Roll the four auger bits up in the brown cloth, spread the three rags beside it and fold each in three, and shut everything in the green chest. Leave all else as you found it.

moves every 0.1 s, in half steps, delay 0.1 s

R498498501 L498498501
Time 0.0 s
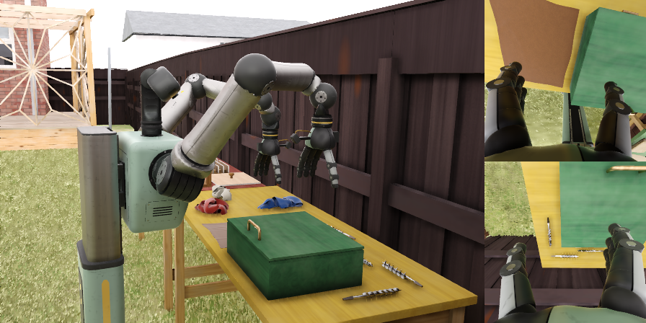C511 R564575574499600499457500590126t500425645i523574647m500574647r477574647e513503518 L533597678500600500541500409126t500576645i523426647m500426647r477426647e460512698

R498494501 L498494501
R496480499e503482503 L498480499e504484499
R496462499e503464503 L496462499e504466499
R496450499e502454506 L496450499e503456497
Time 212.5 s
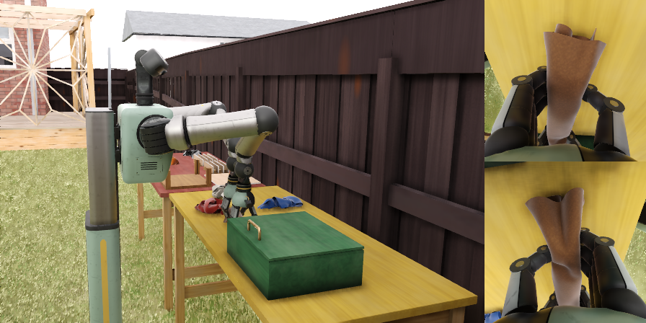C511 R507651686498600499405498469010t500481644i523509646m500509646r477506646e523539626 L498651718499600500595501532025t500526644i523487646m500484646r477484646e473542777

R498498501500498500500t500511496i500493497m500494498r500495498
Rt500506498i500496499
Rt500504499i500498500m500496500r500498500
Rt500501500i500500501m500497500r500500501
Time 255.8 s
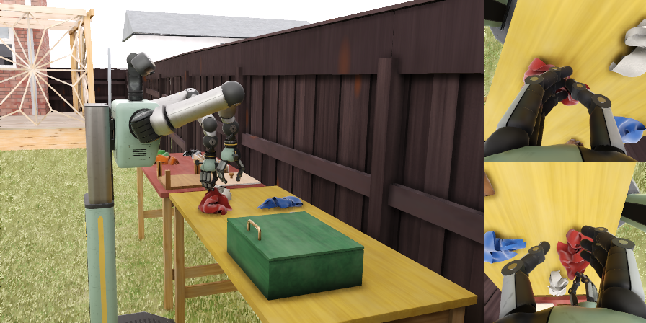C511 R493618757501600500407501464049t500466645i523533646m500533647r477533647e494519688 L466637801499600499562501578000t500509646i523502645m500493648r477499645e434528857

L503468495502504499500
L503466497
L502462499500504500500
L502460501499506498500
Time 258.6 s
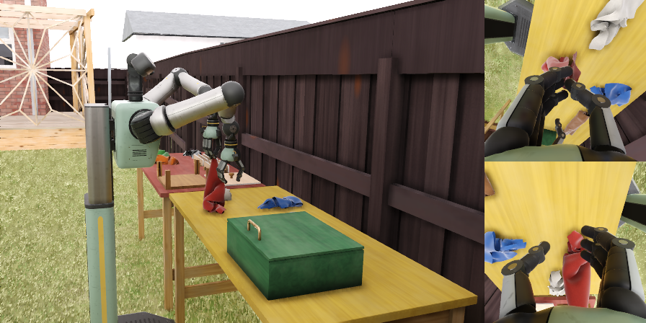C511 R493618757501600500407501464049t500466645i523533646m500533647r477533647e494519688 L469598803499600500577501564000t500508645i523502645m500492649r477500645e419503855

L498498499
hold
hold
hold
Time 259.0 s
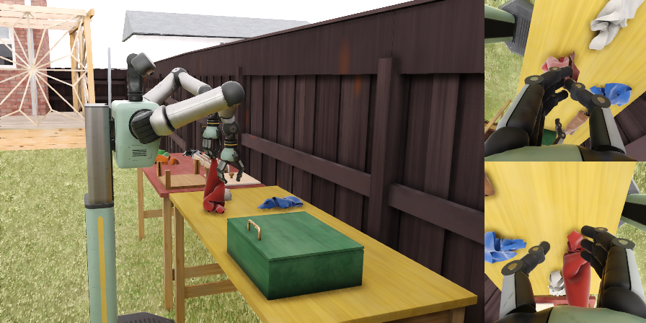C511 R493618757501600500407501464049t500466645i523533646m500533647r477533647e494519688 L469598803499600500577501564000t500507645i523502645m500492649r477500645e419503855

hold
hold
hold
hold
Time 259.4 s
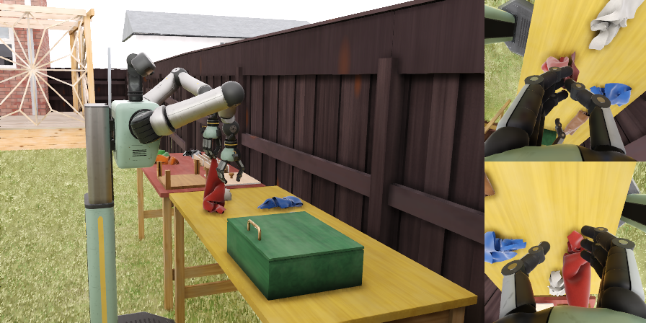C511 R493618757501600500407501464049t500466645i523533646m500533647r477533647e494519688 L469598803499600500577501564000t500507645i523502645m500492649r477500645e419503855

hold
hold
hold
hold
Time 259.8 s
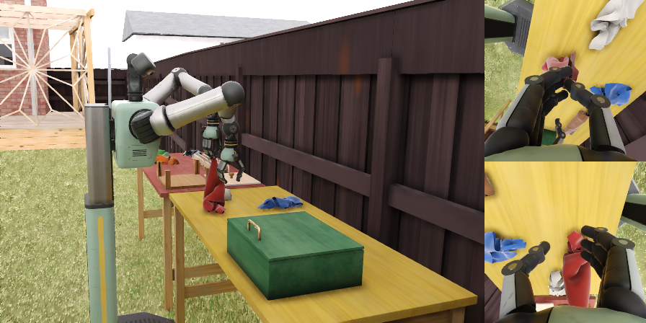C511 R493618757501600500407501464049t500466645i523533646m500533647r477533647e494519688 L469598803499600500577501564000t500507645i523502645m500492649r477500645e419503855

hold
hold
hold
hold
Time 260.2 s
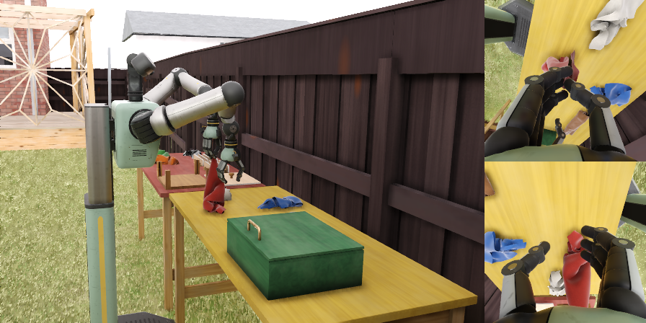C511 R493618757501600500407501464049t500466645i523533646m500533647r477533647e494519688 L469598803499600500577501564000t500507645i523502645m500492649r477500645e419503855

hold
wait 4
L498496499
R498500499e503500503 L498492499e502494499
Re503496505 L498486499e502488501
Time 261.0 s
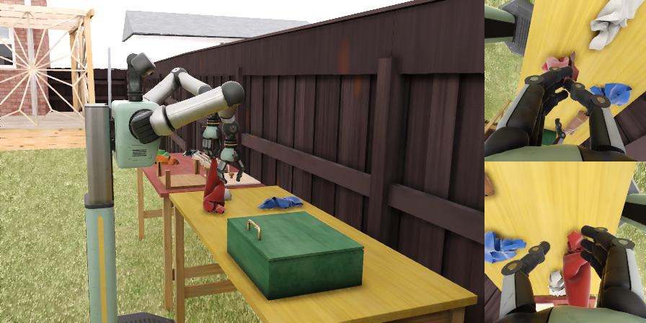C511 R493618757501600500407501464049t500466645i523533646m500533647r477533647e494519688 L469598803499600500577501564000t500507645i523502645m500492649r477500645e419503855

Re506492507 L498480499e502482501
Re506492509 L498474499e502476499
Re508490508 L498470499e502472499
Re508488508 L498466499e502468499
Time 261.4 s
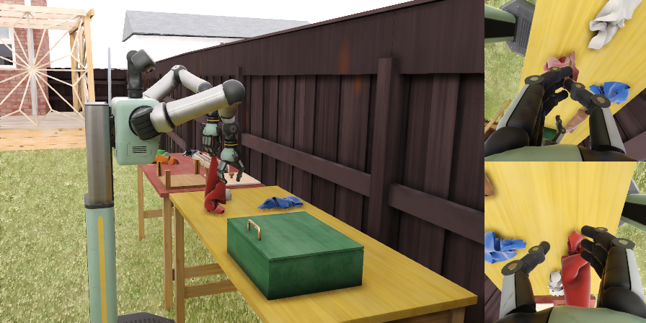C511 R493618757501600500407501464049t500466645i523533646m500533647r477533647e495517689 L469593803499600500577501564000t500507645i523502645m500492649r477500645e419498855

Re509488510 L498462499e502464499
R498500501e509486510 L498458499e502462499
Re509486510 L498458499e502462499
Re506486509 L498456501e502460499
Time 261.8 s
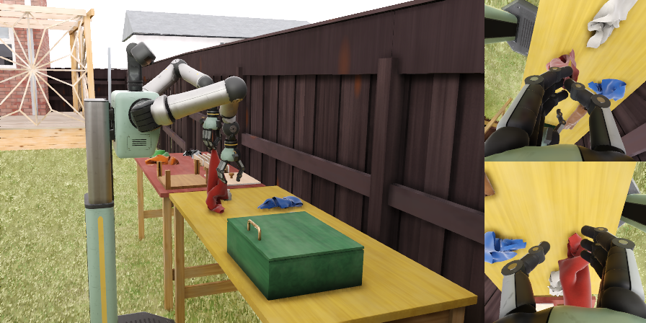C511 R493618757500600500407500464049t500466645i523533646m500533647r477533647e497513691 L469585803499600500577501564000t500507645i523502645m500492649r477500645e419489855

Re506486509 L498456501e502460499
R499498498e506486509 L498458499e502462499
Re506486509 L499460498e504462499
Re506486509 L498464499e504464501
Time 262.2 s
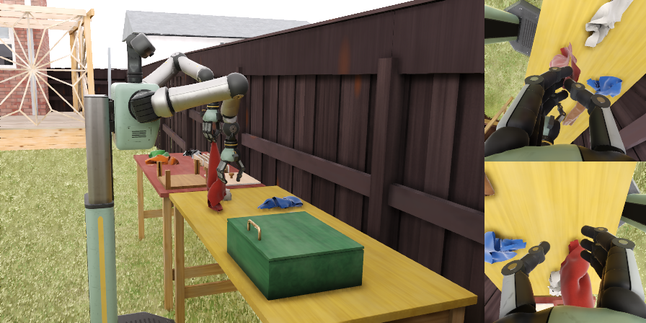C511 R493618757500600500407500464049t500466645i523533646m500533647r477533647e498510692 L469576803499600500577501564000t500507645i523502645m500492649r477500645e419480855

Re504488509 L498470499e504468501
Re504490507 L498474499e504474499
R498498499e503494505 L498478499e502482499
Re501496504 L498484499e502488499
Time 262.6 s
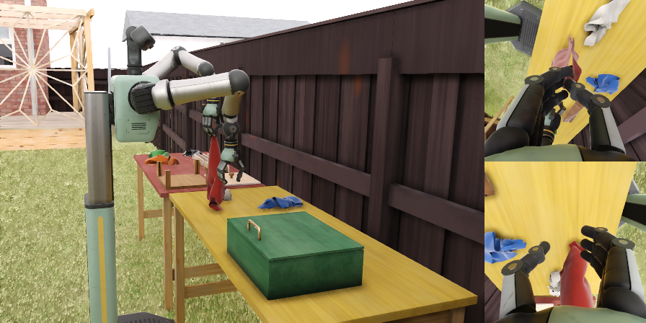C511 R493618757500600500407500464049t500466645i523533646m500533647r477533647e499508694 L469570803499600500577501564000t500507645i523502645m500492649r477500645e419474855

L498490499e502494499
hold
hold
hold
